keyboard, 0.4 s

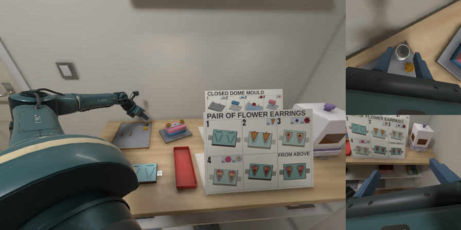R 433 157 -134, 15 34 93, 92 -38 -1, 110. L -184 409 662, 37 80 47, 79 0 -62, 47. Base. Head 44 31. Camera 1284, 0 51 86, 100 0 0

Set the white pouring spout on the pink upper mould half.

L> d7 f15 w9
